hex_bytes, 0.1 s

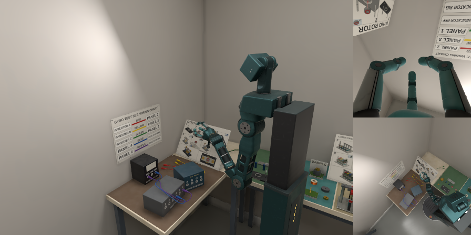R 126 557 1435, -58 -16 80, -64 -51 -57, 34, tips 0 -25 153, 22 13 152, -22 13 153. Base. Camera 867, -1 31 95, 100 4 0

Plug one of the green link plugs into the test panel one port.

71D79B80C80F70D8F2C55800800800800800800800800800800800800
